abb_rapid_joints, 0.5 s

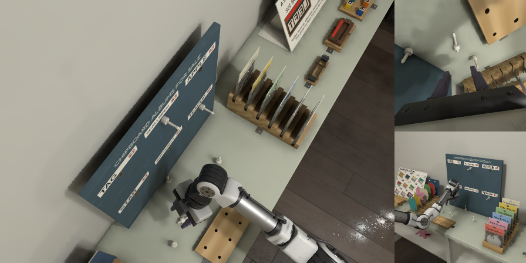R joints 21 51 -31 71 50 -102 -55, 885 64 108, 11 43 -89, -96 26 0, 48. Torso joints 685. Base. Camera 736 147 1162, 26 -27 -93, -73 -68 0
MoveAbsJ [20.5,50.8,-30.8,71.5,50.1,-101.7,-54.8], vmax, fine, tool0;
g_MoveTo 47.6;
Set_torso [685.1];
Set_base [0.0,0.0,0.0];

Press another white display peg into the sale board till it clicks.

MoveAbsJ [21.5,48.1,-31.4,71.4,48.2,-99.5,-55.4], vmax, fine, tool0;
g_MoveTo 32.5;
